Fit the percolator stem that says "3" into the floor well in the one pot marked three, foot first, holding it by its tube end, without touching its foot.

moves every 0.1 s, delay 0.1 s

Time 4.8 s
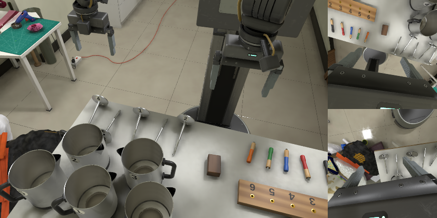C548 R446615424500600500598500479110e429521478 L546596357500600500402500521110e600499391

hold
R500498500 L500498500
R500493500e500493500 L500493500e500493500
R500486500e500486500 L501486500e500486500
R501479500e500480500 L501480500e500480500
R501474500e501477501 L501475500e501477501
R501472500e501475502 L500472500e501475502
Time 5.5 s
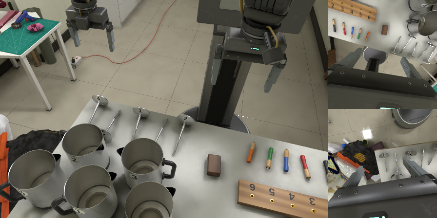C548 R446610423500600500598500479110e430516478 L546591357500600500402500521110e600494391

R500475501e501476501 L500475500e501476501
R500478501e500478500 L500478500e500478500
R500479500e500478499 L500479500e500478499
R500477499e500477499 L500477500e500477500
R500477500e500477500 L501477500e500477500
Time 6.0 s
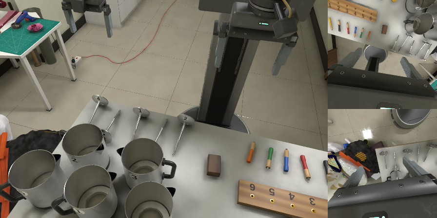C548 R446597424500600500598500479110e430504478 L546578357500600500402500521110e600482391

R501478500e500478500 L501478500e500478500
R501479501e500479500 L501479501e500479500
R500479500e500478500 L500479500e500479500
R500478500e500478500 L500478500e500478500
R500478500e500478500 L500478500e500478500
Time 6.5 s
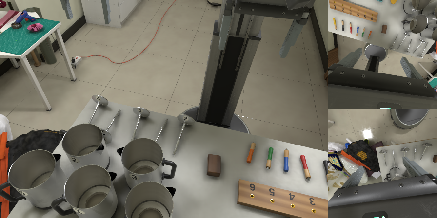C548 R446586424500600500598500479110e430493478 L546567357500600500402500521110e600471392

R501480500e499480499 L500480500e500479499
R500485500e498482498 L501485500e499481497
R500492500 L501492500e499488498
R500497500
hold
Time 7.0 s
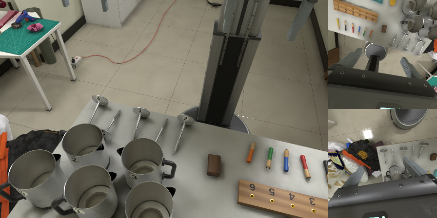C548 R446577424500600500598500479110e429484477 L546558357500600500402500521110e600461391

hold
hold
hold
R501511496497499499500
R500524491493498497460
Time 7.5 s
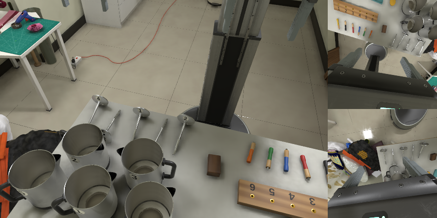C548 R446577424500600500598500479110e430484478 L546558357500600500402500521110e600461391

R500538487489497494460 L499500500
R500546485487496493460
R503548484485496494460
R507548483484496496460
R512546482484497498460
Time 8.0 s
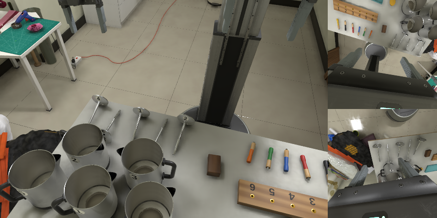C548 R446596417509598482598488485078e422507484 L546558357500600500402500521110e600461391

R515547483483499500460
R516547484482501503473
R516548486482503505500
R516548488483505506500
R514548491484506507500
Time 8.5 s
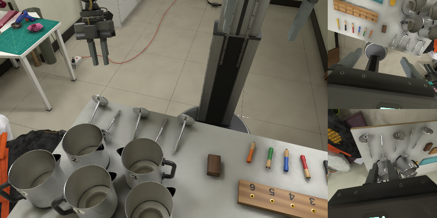C548 R453620409508589455599486491025e421527488 L546558357500600500402500521110e600461391

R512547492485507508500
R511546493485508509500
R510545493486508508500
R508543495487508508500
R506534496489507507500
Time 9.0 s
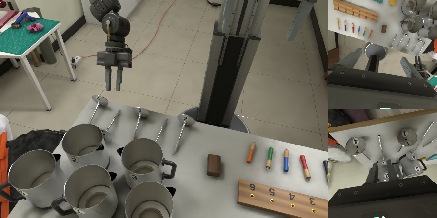C548 R459644404492575434598495482025e429561496 L546558357500600500402500521110e600461391

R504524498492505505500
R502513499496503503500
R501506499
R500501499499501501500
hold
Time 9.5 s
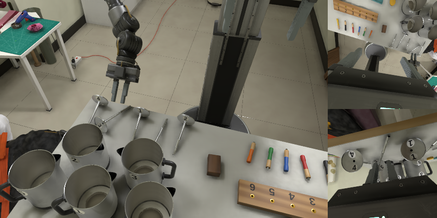C548 R461655403481566427597500475025e442580501 L546558357500600500402500521110e600461391

hold
R502502501500504500500
R504505501500508500500
R506506502500510500500
R505506502500511500500
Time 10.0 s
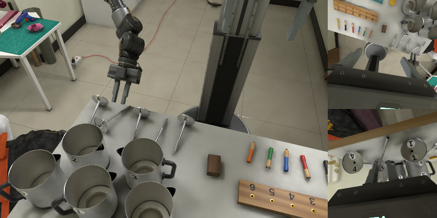C548 R462656403477565428595500470025e445583502 L546558357500600500402500521110e600461391

R505507502500512500500
R504507502500512500500
R504507501500511500500
R503506501500511500500
R503506501500512500500
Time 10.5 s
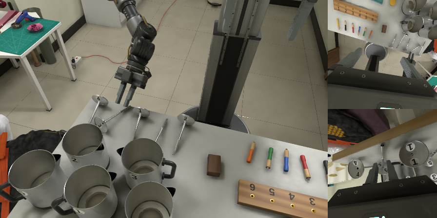C548 R464660404464566434588500452025e457595503 L546558357500600500402500521110e600461391

R503508502500511500500
R504513501500508501500
R505517501500504501500
R504513501
hold
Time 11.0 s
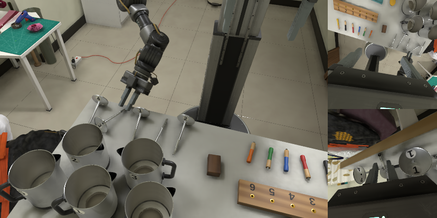C548 R466665404454565440579500439025e470604501 L546558357500600500402500521110e600461391

R500501500
R500500500500501500475
hold
R501500500500500500500
R500500500
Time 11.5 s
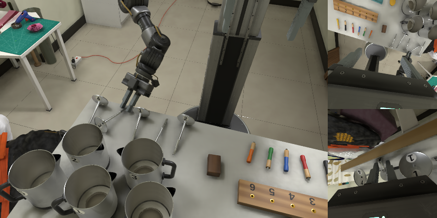C548 R466667404453565441579500438013e471605501 L546558357500600500402500521110e600461391

hold
hold
hold
hold
R500486499501498503500
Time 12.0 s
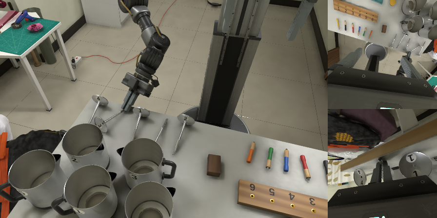C548 R466667404453565440579500439007e471605501 L546558357500600500402500521110e600461391

R500473499502495507500
R501469498504491511500
R501473497504489514500
R500475495505487516500
R500476494505487516500
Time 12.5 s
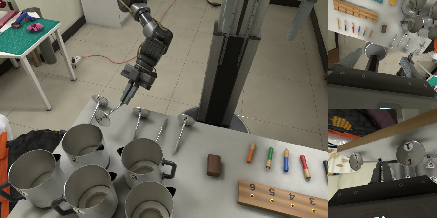C548 R466655404451561437585516450007e470604502 L546558357500600500402500521110e600461391

R501476494505487516500
R502477493504488516500
R502477493504488516500
R502478492505487516500
R502478492505487516500
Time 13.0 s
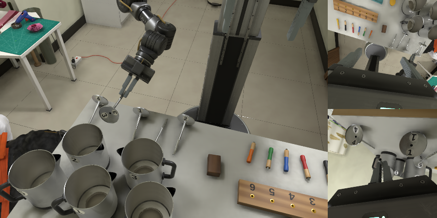C548 R467643400450553432585544472007e470604501 L546558357500600500402500521110e600461391

R503479491505487516500e494498495
R503479490504487516500e493498494
R503479489504488516500e493498494
R504481490505487516500e494498495
R504481489505487515500
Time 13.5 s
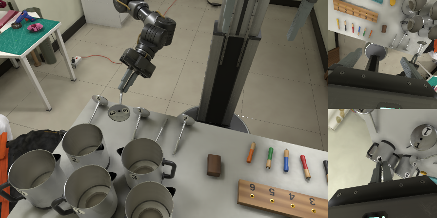C548 R468633395453546425573568496007e467603499 L546558357500600500402500521110e600461391

R504481488505487516500
R504481488504488516500
R504482488504488516500
R505483487504487515500
R505484486505487515500
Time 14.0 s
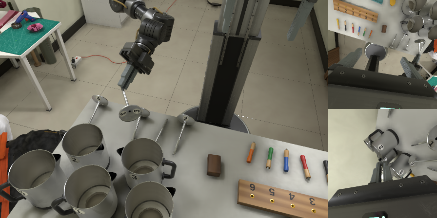C548 R470623389458541419550585516007e463602496 L546558357500600500402500521110e600461391

R505484486505487516500
R506484486505487516500
R506485486505487515500
R506486485505487515500
R506487485505487515500
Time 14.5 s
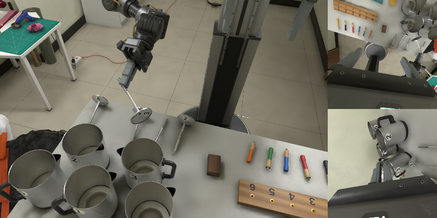C548 R473616382467538414520592533007e457599491 L546558357500600500402500521110e600461391

R506487485504487515500
R506488485504487516500e482486484
R506488484505487516500e482485482
R506489483505487516500
R507489483505487515500
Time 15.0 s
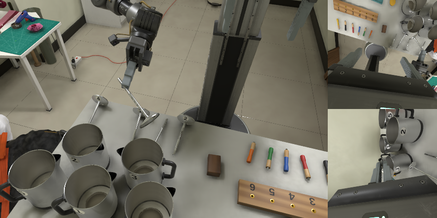C548 R476610374476538411486590542007e449593483 L546558357500600500402500521110e600461391

R507490483505487515500
R507490484505487515500
R507491483505487515500
R507492483505487516500
R507493483505487515500
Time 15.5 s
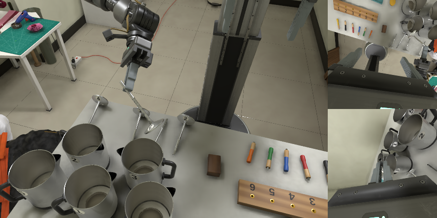C548 R479605365485541410453577543007e441584474 L546558357500600500402500521110e600461391

R507493482505487515500
R507494482505487515500
R507495483505487516500
R507496483505487516500
R507496483505487515500
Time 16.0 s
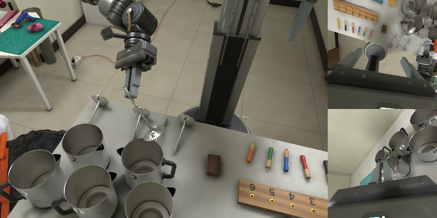C548 R482602356493546411425556535007e434574464 L546558357500600500402500521110e600461391

R506497482505487515500
R507497482506487515500
R507498482506487515500
R507499481506487516500
R507500482505487516500
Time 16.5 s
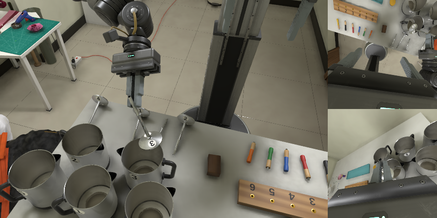C548 R485601347499553415407530520007e433567451 L546558357500600500402500521110e600461391

R507500482505487516500
R506500483505488514500
R504500489503492509500
hold
hold
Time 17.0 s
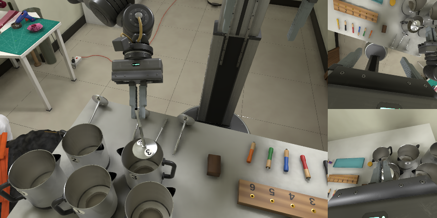C548 R488601339502559419400508503007e436564439 L546558357500600500402500521110e600461391

hold
hold
R501500495502497504500
R503501491503495508500
R503501491502495507500
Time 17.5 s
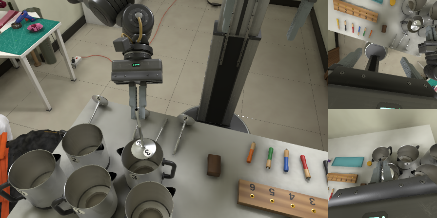C548 R488601338502560420400505501007e436563438 L546558357500600500402500521110e600461391

R502501496501497503500
hold
R500499501500500500500
hold
hold
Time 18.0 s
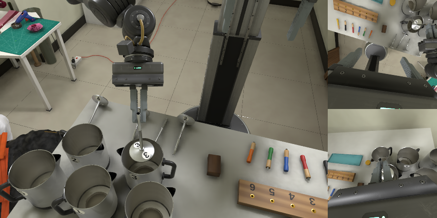C548 R488601337502562421400500497007e437562434 L546558357500600500402500521110e600461391

hold
hold
R500511500
R500523500
R500537500
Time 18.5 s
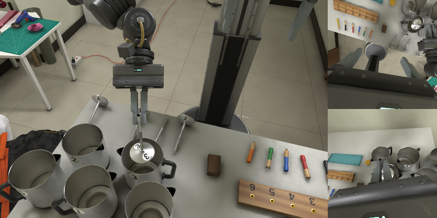C548 R488604336502562421400500497007e438563435 L546558357500600500402500521110e600461391

R500544499e506520510
R500549500
R500547500
R500539501
R500529501
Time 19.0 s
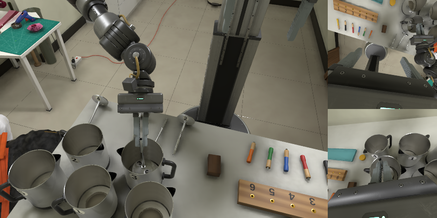C548 R488627336502562421400500497007e441573439 L546558357500600500402500521110e600461391

R501520501
R501514500
R500512500
R500511500
R501511500
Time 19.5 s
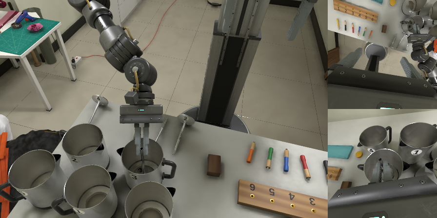C548 R488636336502562421400500497007e444578440 L546558357500600500402500521110e600461391

R501510500
R500506501
hold
hold
R500502500
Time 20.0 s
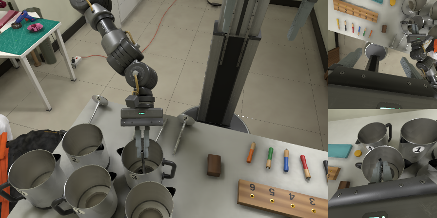C548 R488638336502561421400500497007e445580440 L546558357500600500402500521110e600461391

hold
R500502500501500500524
hold
hold
hold
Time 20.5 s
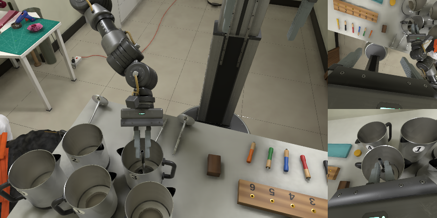C548 R488639336502562421400500497021e446580440 L546558357500600500402500521110e600461391

hold
hold
R500496504
R500490510
R499483516
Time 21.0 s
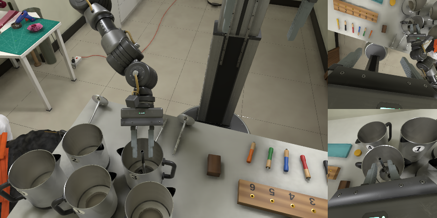C548 R488638337502562421400500497031e445580440 L546558357500600500402500521110e600461391

R499476521
R499471523
R500466523
R500466520
R499469517
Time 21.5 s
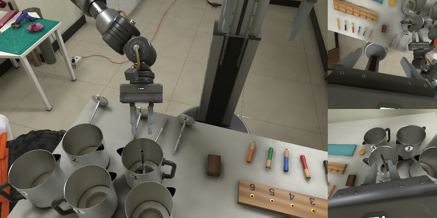C548 R488624348502562421400500497031e438574447 L546558357500600500402500521110e600461391

R500476513
R500481508
R500488505
hold
R500499501
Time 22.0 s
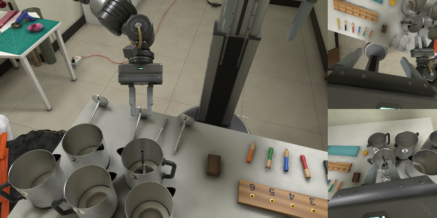C548 R488614353502562421400500497031e433567450 L546558357500600500402500521110e600461391

hold
hold
hold
hold
hold
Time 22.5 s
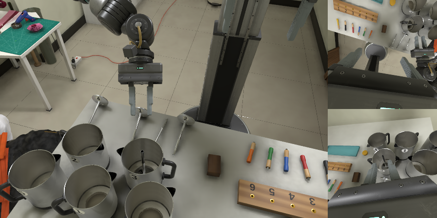C548 R488614353502562422400500497031e433566450 L546558357500600500402500521110e600461391

hold
hold
hold
hold
hold
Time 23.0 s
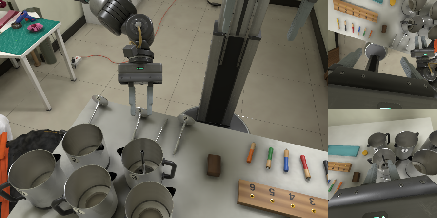C548 R488614353502562422400500497031e433566450 L546558357500600500402500521110e600461391

done
